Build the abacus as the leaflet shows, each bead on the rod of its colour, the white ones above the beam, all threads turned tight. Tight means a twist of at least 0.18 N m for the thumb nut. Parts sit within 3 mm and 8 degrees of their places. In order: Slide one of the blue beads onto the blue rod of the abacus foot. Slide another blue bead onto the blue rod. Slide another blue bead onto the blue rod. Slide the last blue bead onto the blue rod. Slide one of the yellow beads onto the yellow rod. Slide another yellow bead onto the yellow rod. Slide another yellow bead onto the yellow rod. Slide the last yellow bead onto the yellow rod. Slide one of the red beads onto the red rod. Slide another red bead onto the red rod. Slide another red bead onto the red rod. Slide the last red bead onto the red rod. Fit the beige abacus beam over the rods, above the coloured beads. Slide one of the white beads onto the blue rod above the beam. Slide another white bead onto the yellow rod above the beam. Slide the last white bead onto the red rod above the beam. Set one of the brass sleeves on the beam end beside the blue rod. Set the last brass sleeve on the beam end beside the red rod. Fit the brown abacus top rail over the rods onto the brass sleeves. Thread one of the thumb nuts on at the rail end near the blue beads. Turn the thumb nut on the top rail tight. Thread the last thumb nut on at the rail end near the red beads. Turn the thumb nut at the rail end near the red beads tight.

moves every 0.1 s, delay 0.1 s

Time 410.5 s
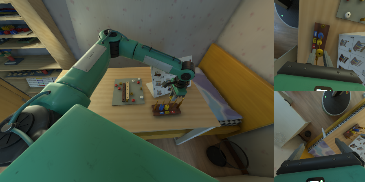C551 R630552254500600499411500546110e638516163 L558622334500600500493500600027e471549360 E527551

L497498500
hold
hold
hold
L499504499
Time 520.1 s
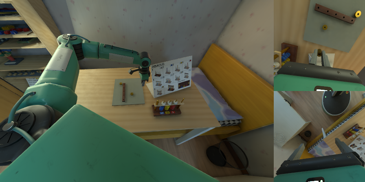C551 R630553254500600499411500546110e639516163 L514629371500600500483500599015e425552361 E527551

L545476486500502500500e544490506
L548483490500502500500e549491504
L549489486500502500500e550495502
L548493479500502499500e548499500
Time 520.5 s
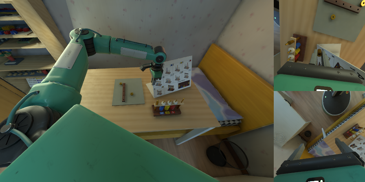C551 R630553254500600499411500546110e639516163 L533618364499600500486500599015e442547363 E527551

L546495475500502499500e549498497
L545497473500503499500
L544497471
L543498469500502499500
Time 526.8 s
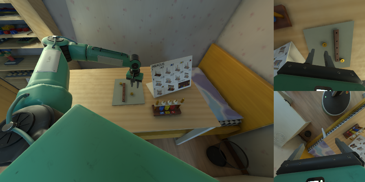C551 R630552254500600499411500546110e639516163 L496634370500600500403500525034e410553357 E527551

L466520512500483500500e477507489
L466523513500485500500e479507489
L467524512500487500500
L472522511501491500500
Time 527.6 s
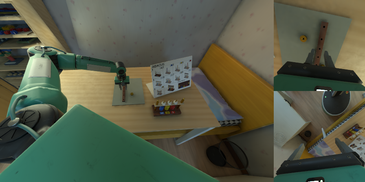C551 R630553254500600499411500546110e639516163 L473652379500600500400500494034e394561348 E527551

hold
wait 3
L500499499
L501499498
hold
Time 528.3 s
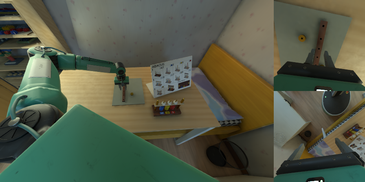C551 R630553254500600499411500546110e639516163 L472653379500600500400500495034e393561348 E527551

hold
L500500500
hold
L500501499
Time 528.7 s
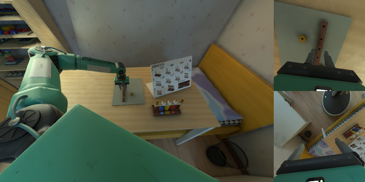C551 R630553254500600499411500546110e639516163 L473653379500600500400500495034e394561348 E527551

L500506499
L499511499
L499515499
L500516499
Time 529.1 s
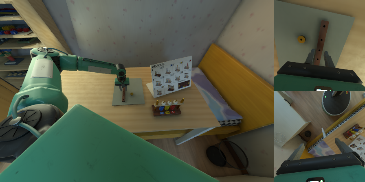C551 R630553254500600499411500546110e639516163 L473657379500600500400500495034e394562348 E527551

L500512499
L500506500e505500503
L500503499
hold
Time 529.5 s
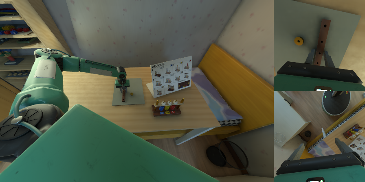C551 R630553254500600499411500546110e639516163 L473662379500600500400500495034e396564349 E527551

L499500499
L499499500500500500466
hold
hold
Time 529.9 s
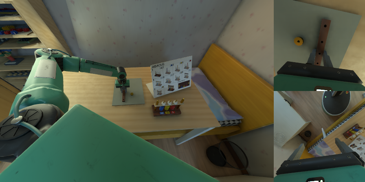C551 R630553254500600499411500546110e639516163 L473662379500600500400500495023e396564350 E527551

hold
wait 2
L499491499
L500480499
L502466497500501500500
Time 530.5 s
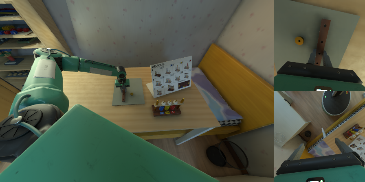C551 R630553254500600499411500546110e639516163 L473659379500600500400500495023e396564349 E527551

L505456494500503500500
L511456488500509500500e499485500
L518463482500514500500e504487504
L522469480500517500500e510489506
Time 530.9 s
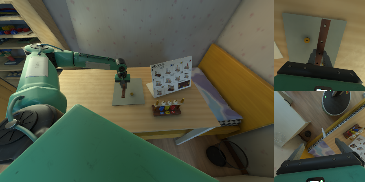C551 R630553254500600499411500546110e639516163 L477642375500600500400500504023e393558348 E527551

L523473481500518500500e514491508
L524475481500518500500e515489509
L525475482500518500500
L527475485500519500500
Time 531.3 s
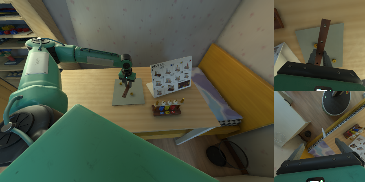C551 R630553254500600499411500546110e639517163 L487630367500600500405500531023e398554351 E527551

L529478486499519500500
L532481489499518500500
L534485490500518500500
L535490488500518500500e536493513
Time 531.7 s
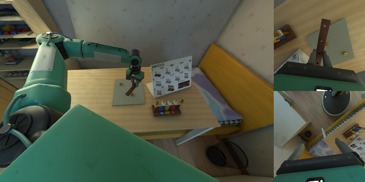C551 R630553254500600499411500546110e639516163 L501621362500600500418500557023e408550356 E527551

L536493486500518500500e537494512
L536495484500518499500e537495510
L535496483500518499500e536499509
L534497483500518500500e536500508
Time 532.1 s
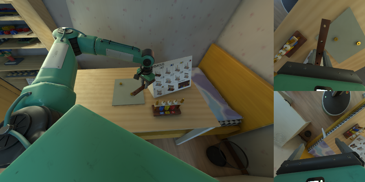C551 R630553254500600499411500546110e639516163 L517619355500600500436500577023e424547361 E527551

L534498482500518500500e538500506
L534499482500518499500e537501504
L534498482500518499500e539499502
L534498481500519500500
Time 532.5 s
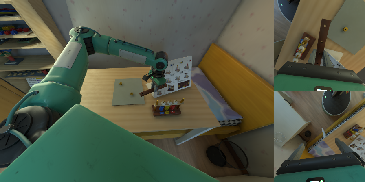C551 R630553254500600499411500546110e639516163 L532618348500600500460500592023e440547363 E527551

L534499481500518500500
L535500481500517499500
L535501481500515499500
L530504483500509500500
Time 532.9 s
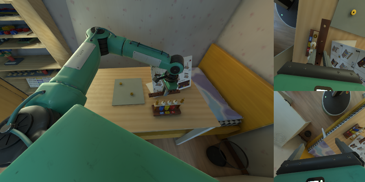C551 R630553254500600499411500546110e639516163 L548618339500600500486500599023e458547363 E527551

L523507486500504500500e530505495
L514507491e517504497
L507506496e510503498
L501504498
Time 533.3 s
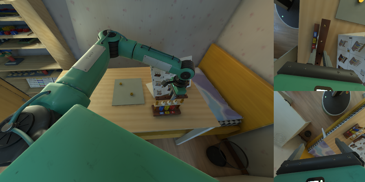C551 R630553254500600499411500546110e638516163 L557621334499600500492500600023e470549361 E527551

L499500499
hold
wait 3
L498499500
hold
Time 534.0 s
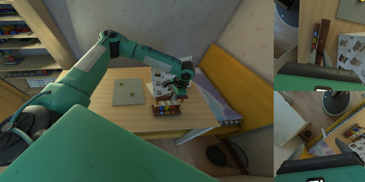C551 R630553254500600499411500546110e639516163 L558622334500600500492500600023e471549361 E527551

L498499500
hold
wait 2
L499501499
L499503499
